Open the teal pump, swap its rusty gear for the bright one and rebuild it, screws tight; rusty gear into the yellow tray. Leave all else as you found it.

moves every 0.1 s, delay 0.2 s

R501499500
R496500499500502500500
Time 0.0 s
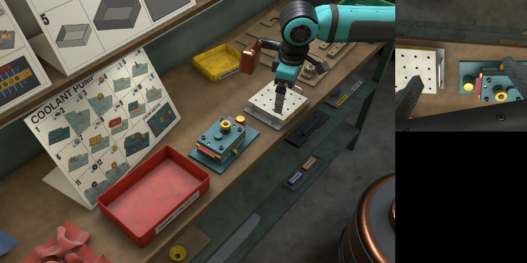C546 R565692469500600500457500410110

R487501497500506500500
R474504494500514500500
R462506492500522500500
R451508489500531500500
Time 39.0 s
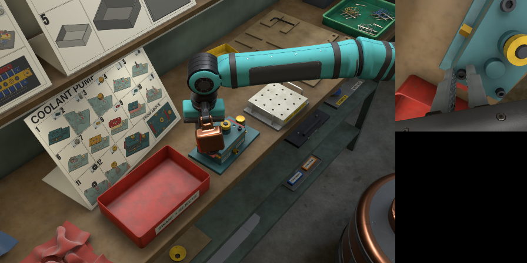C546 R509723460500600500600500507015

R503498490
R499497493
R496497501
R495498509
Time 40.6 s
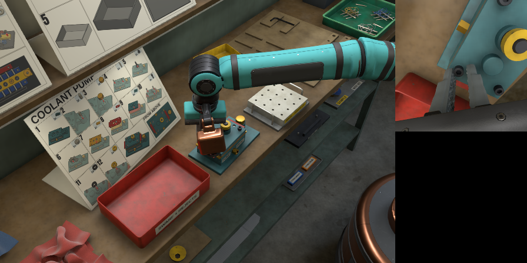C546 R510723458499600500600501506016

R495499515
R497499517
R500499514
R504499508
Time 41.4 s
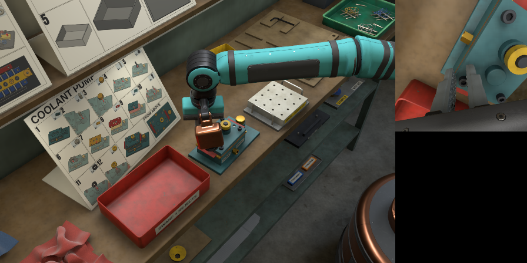C546 R509723463500600500600500506016

R503498487
R499498493
R496498501
R494498509
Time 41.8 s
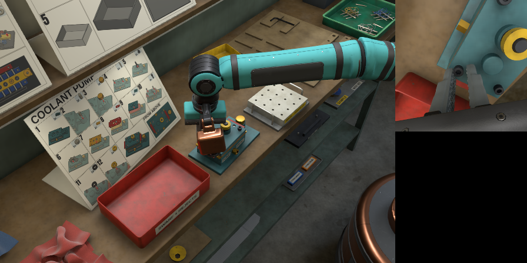C546 R510723458499600500600501506016

R495499514
R497499517
R500499514
R504499509
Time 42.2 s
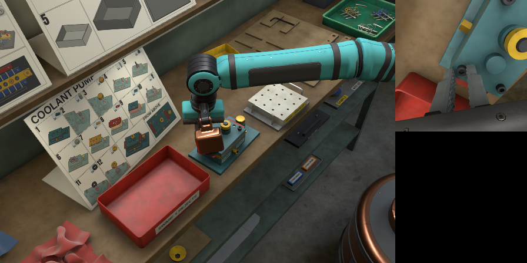C546 R509723460500600500600500506017

R506499500
R508498492
R507498486
R506498484
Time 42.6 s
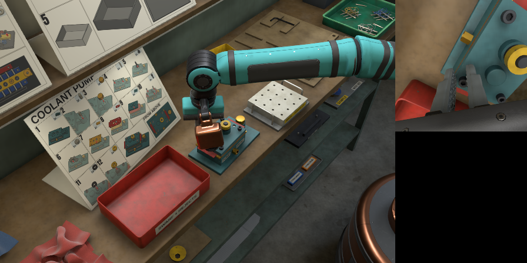C546 R509723463500600500600500506016

R503498487
R499498493
R496498501
R495498509
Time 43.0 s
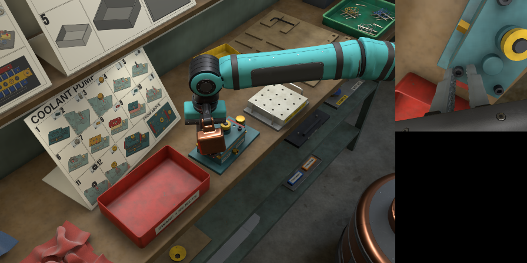C546 R510723458499600500600501506016

R495499514
R497499517
R500499513
R504499508
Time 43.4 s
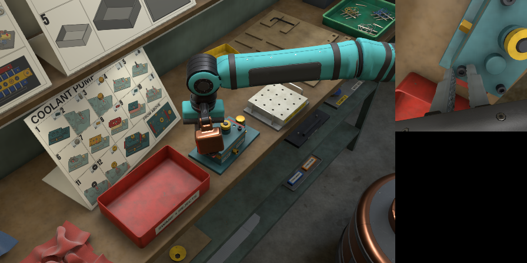C546 R509723461500600500600500506017

R506499499
R508499492
R507498487
R506498484
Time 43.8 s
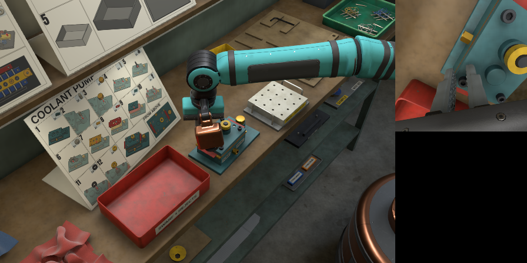C546 R509723463500600500600500506016

R503497487
R499497492
R496497501
R494498509
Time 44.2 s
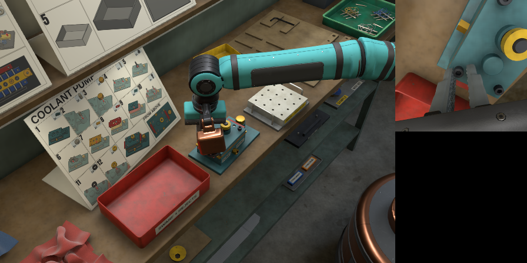C546 R510723458499600500600501506016

R495499515
R497500517
R500500514
R504500508
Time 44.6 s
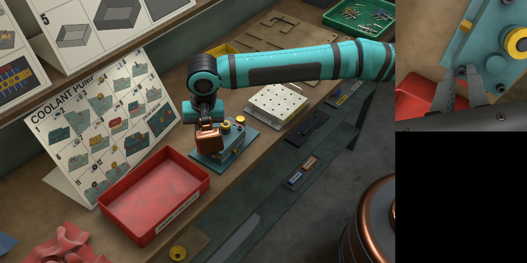C546 R509722461500600500600500506017

R506499500
R508498492
R507498490
hold
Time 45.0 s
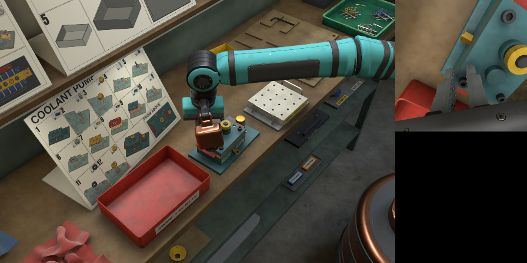C546 R509723463500600500600500506016

hold
hold
R505498494
R504498489
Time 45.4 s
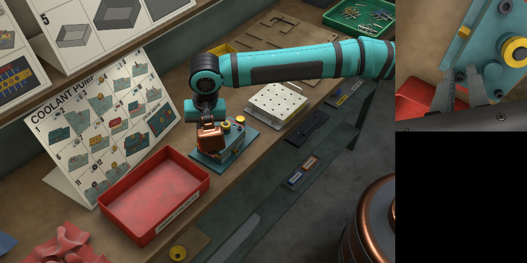C546 R510723461499600500600501506017

R501498489
R498498494
R496498504
R495498511
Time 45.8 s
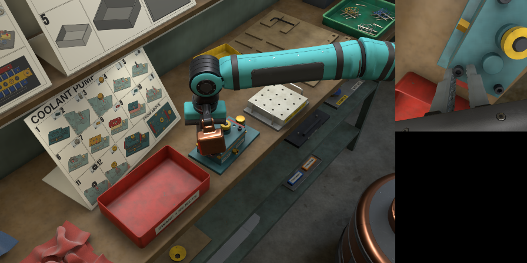C546 R510723458499600500600501506015

R496499515
R497499516
R501499512
R505499506
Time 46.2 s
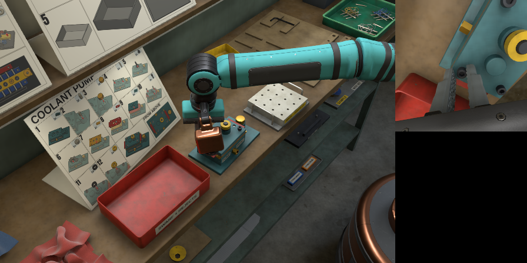C546 R509723461500600500600500506016

R507499497
R508498490
R506498485
R505498484
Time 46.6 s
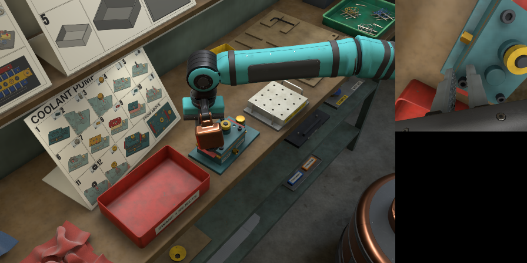C546 R509723463500600500600500506016

R502498488
R498498495
R495498504
R494498511
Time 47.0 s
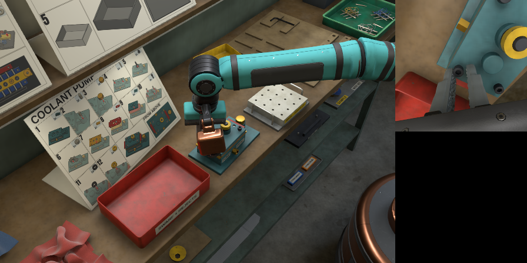C546 R510723458499600500600501506015

R496499515
R498499516
R501499511
R505499505
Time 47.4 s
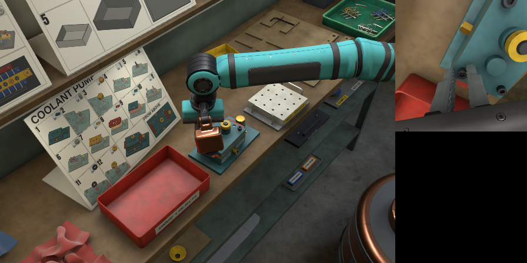C546 R508723461500600500600500506017

R507499496
R508498491
R503498491
R500498495
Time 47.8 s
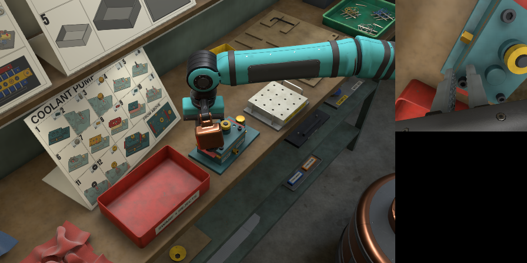C546 R509723462500600500600500506016

R499498499
hold
hold
hold
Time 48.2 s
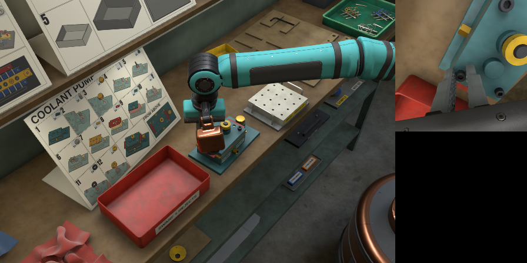C546 R509723460500600500600500506015

R501498500500500500485
hold
hold
hold
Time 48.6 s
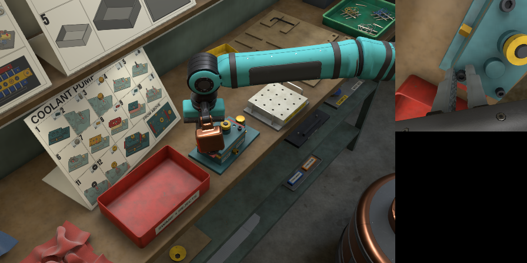C546 R509723460500600500600500506011

hold
R502497501
R502496501
hold
R501497500
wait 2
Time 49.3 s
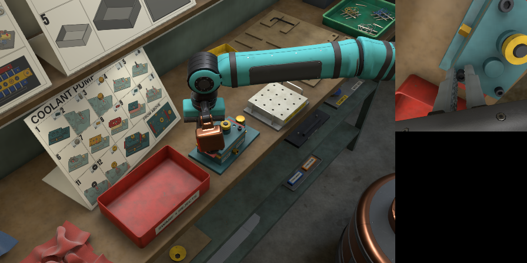C546 R509722461500600500600500506011

hold
R501500501
R501501501500500500514
R501501500500500500509
hold
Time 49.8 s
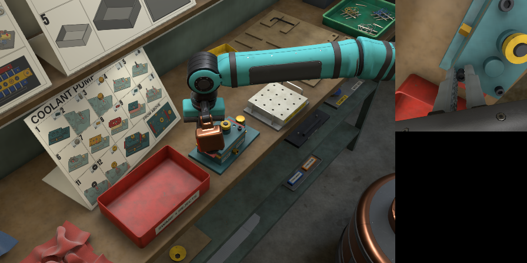C546 R509722460500600500600500506011

hold
R502496501500501500500
R502488501500505500500
R502479500500511500500
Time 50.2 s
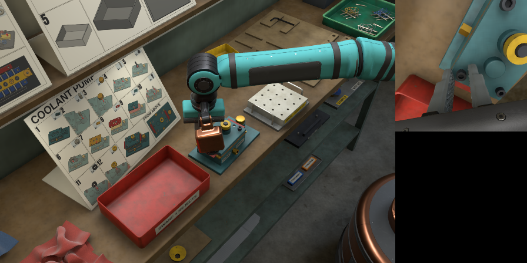C546 R509723460500600500600500506020

R505473497500523500500
R509474494500536500500
R517481489500548500500
R523489484500555500500
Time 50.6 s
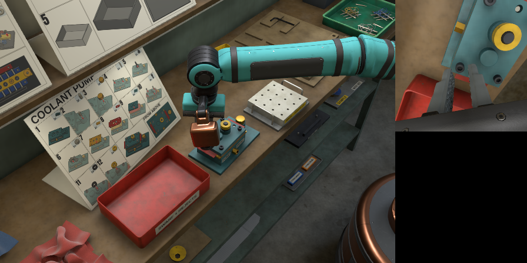C546 R510715459500600500598500481020

R527496481500556500500
R526502480500553500500
R521509485500542501500
R514514490500529501500
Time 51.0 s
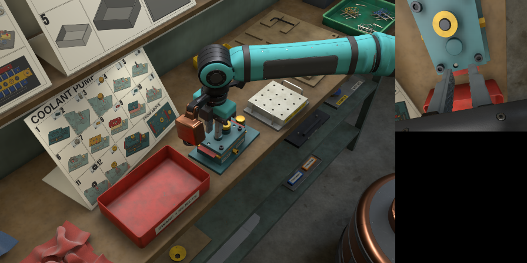C546 R518713453500600500565500424020

R507512496500515501500
R503506499499506500500
hold
hold
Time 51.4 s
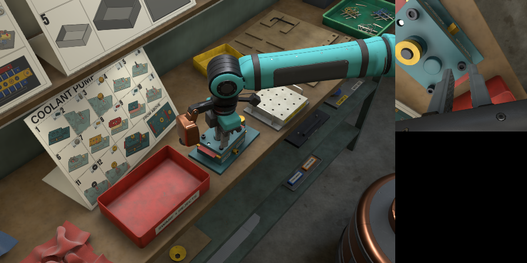C546 R522718451500600500542500409020

hold
R501503500
R501509499
R501512499
R501511500
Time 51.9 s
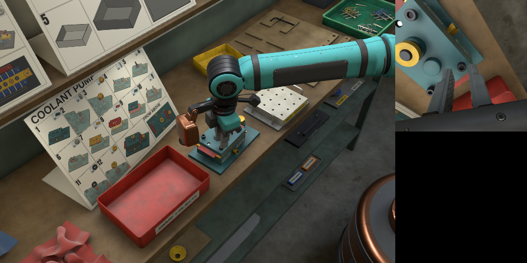C546 R522718451500600499542500409020

R501506501
R502503501500500500479
hold
hold
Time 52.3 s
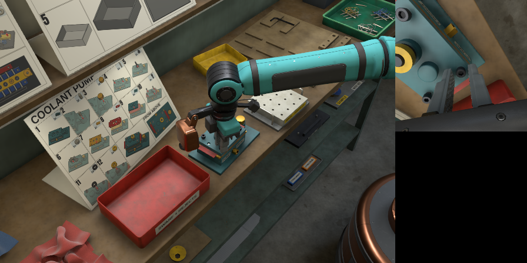C546 R522722450500600499542500409020

hold
R501499500500496500500
R501499500500477500500
R501499500500455500500
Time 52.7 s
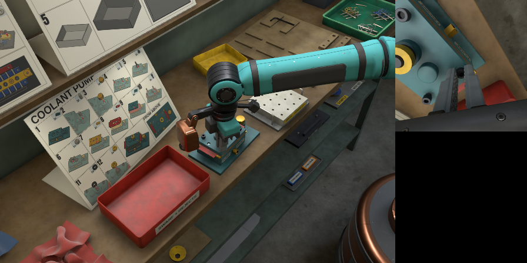C546 R522722450500600499542500409010

R501499500500439500500
R501499501500434500500
R501499501500434500500
R501499501500435500514
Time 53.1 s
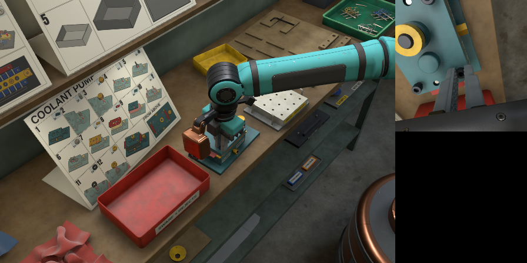C546 R522722450500600500583500445010

R501499501500450500504
R501500500500472500500
R502499500
R502498500
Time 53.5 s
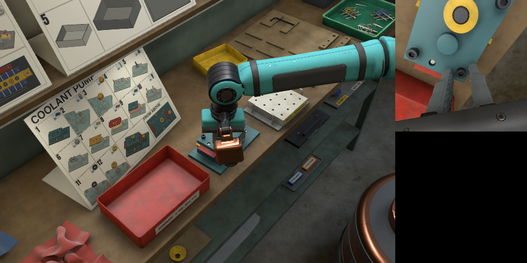C546 R522723450500600500599500514014

R504498501
R505498501
R507498497
R507498492
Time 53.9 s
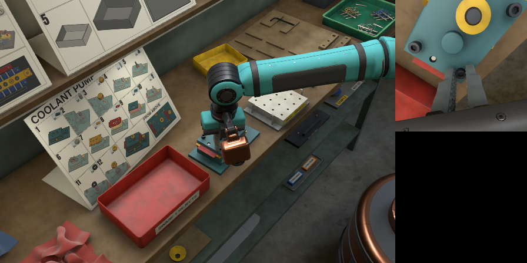C546 R522723450500600500598500517015

R504498490
R500498493
R496498501
R494498508
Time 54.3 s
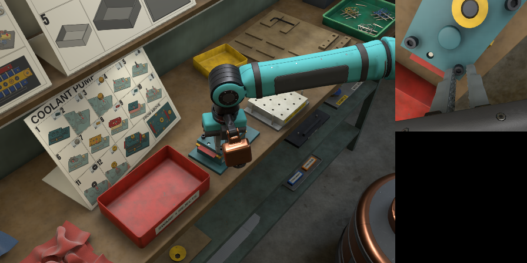C546 R522723448499600500598501517015

R494499514
R495499516
R498499513
R503499508
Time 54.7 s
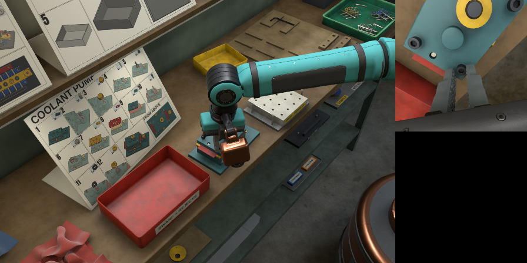C546 R521723451501600500599499517016

R506498500
R508498493
R508497488
R508498485
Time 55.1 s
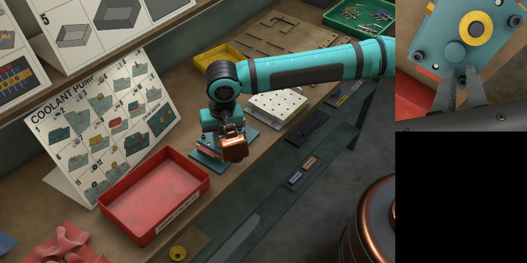C546 R522723453500600500598500517015

R505498487
R500498492
R497498500
R494498508
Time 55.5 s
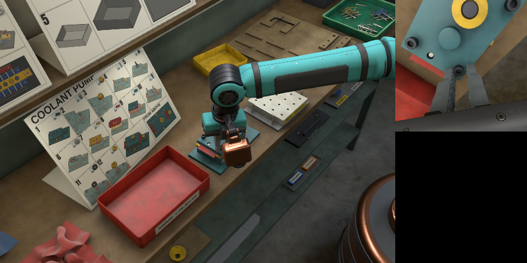C546 R522723448499600500598501517015

R494499514
R495499516
R498499513
R502499508
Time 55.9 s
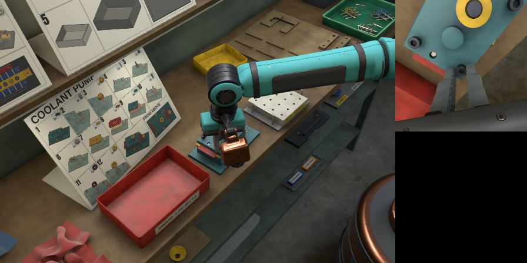C546 R521722450501600500599499517016

R506499500
R509498493
R509498488
R508498485
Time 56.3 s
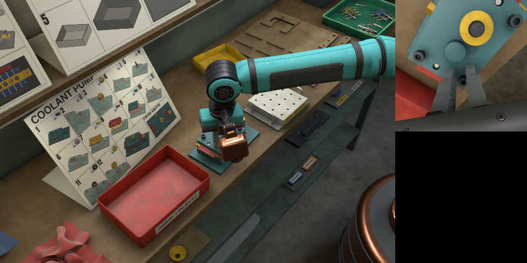C546 R522723453500600500599500517015

R505498488
R500498492
R496498500
R494498508
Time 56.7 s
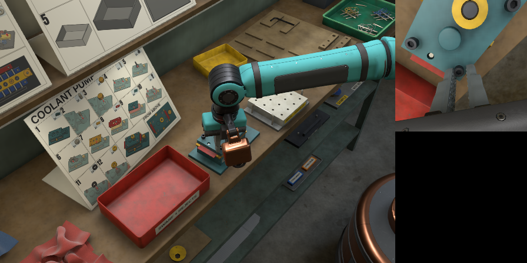C546 R522723448499600500599501517015

R494499513
R495499516
R498500513
R503499508
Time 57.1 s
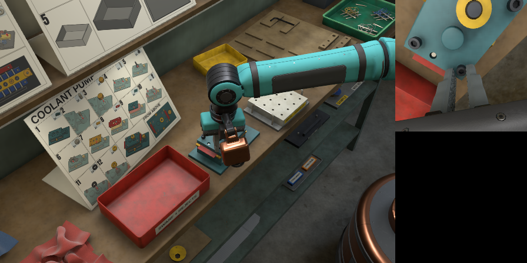C546 R521722450501600500599499517016

R506499500
R509498493
R508498488
R508498485
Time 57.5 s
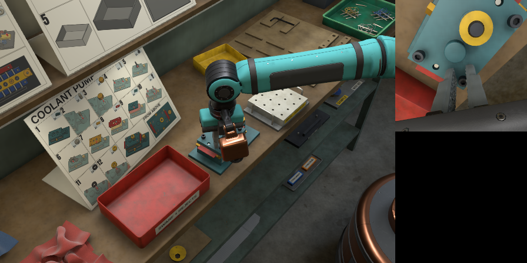C546 R522723453500600500599500517015

R505498487
R500498492
R496498500
R494499508
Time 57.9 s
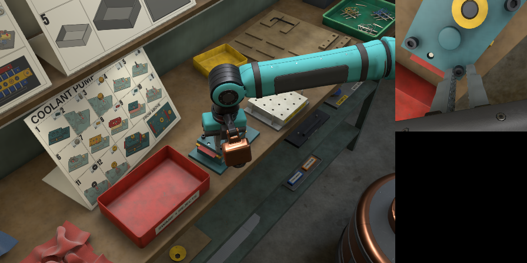C546 R522723448499600500599501517015

R494499514
R495499516
R498499513
R503500508
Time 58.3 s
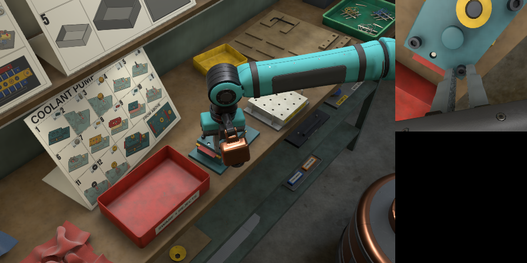C546 R521722451501600500599499517016

R506499501
R508499493
R508498487
R508498484
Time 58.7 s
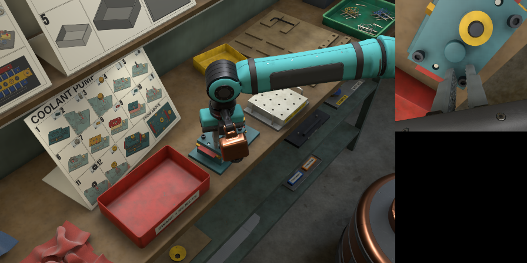C546 R522723453500600500599500517015

R505498487
R500498492
R496498501
R494498508
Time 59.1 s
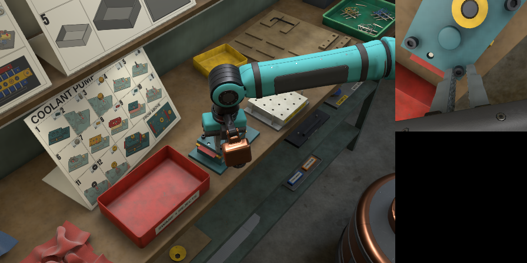C546 R522723448499600500599501517015

R494499514
R495499516
R498499513
R503499508
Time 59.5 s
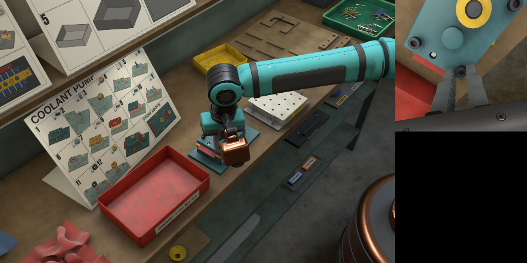C546 R521722451501600500599499517016

R506499500
R509498493
R508498491
hold
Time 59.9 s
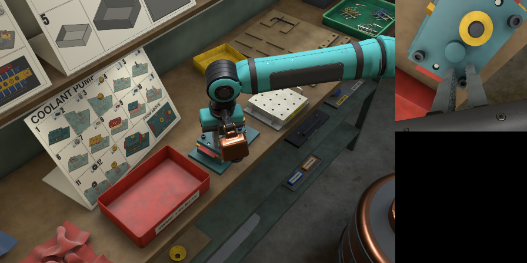C546 R522723453500600500599500517015

hold
hold
R506498494
R506498489
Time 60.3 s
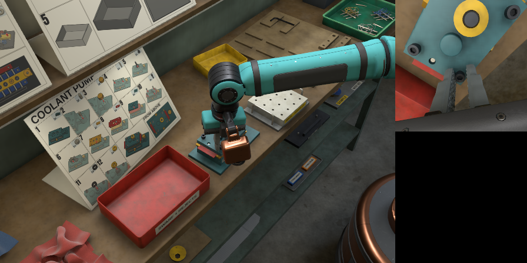C546 R522723451499600500599501517016

R503498489
R499498494
R496498503
R494499510
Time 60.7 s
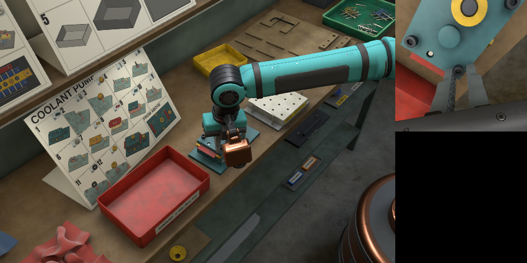C546 R522723448499600500598501517015

R494500515
R496500515
R500499511
R504499506
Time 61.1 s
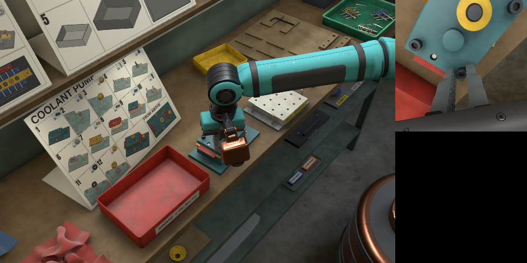C546 R521722451500600500599500517016

R507499498
R509498491
R508498486500500500500
R507498485
